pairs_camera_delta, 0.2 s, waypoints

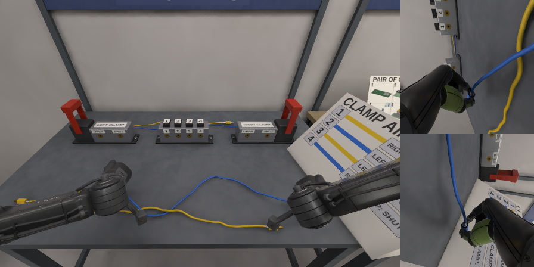R 362 205 521, 77 52 37, -1 -56 83, 3, tips 17 34 124, 15 61 126, 7 44 64, -10 41 57, -22 41 52. L -295 163 562, -74 40 55, -30 54 -79, 4, tips 14 -31 125, 17 -57 127, 7 -44 64, -9 -41 57, -21 -41 52. Base. Head 0 37. Camera 531, 0 -79 -61

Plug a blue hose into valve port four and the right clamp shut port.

R: position x=-6 y=-25 z=+13 rotation rx=+0.2 ry=-6.7 rz=-5.0 grip=-3 thumb thumb_x=-1 thumb_y=+12 thumb_z=-4 index index_x=+2 index_y=-12 index_z=-4 middle middle_x=+0 middle_y=+1 middle_z=-1 ring ring_x=+0 ring_y=+0 ring_z=+0 little little_x=+0 little_y=+0 little_z=+0 | L: position x=+30 y=-18 z=+14 rotation rx=+0.2 ry=+6.1 rz=+4.4 grip=-4 thumb thumb_x=+3 thumb_y=-17 thumb_z=-6 index index_x=+2 index_y=+17 index_z=-6 middle middle_x=+0 middle_y=+0 middle_z=-1 ring ring_x=-1 ring_y=-1 ring_z=-1 little little_x=+0 little_y=+0 little_z=+0 | base forward=+0 left=+0 turn_left=+0.0
